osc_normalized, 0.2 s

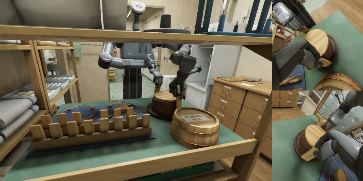R 387 101 959, 4 0 -100, 98 21 3, 6, tips 17 34 123, 24 57 124, 6 56 124, -13 42 56. L 604 149 949, 24 5 -97, 95 20 25, 5, tips 18 -27 126, 24 -48 120, 6 -48 118, -13 -40 67. Base. Camera 1245 -277 1227, -92 22 -32, 23 97 1

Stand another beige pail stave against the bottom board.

[0.050, 0.017, -0.046, 0.000, 0.031, 0.056, 1.00, 0.000, 0.000, 0.000, 0.000, 0.000, 0.000, 0.000, 0.000, 0.000, 0.000, 0.000, 0.000, -0.042, -0.010, -0.046, 0.018, 0.006, -0.043, 1.00, 0.000, 0.000, 0.000, 0.000, 0.000, 0.000, 0.000, 0.000, 0.000, 0.000, 0.000, 0.000, 0.000, 0.000, 0.000]
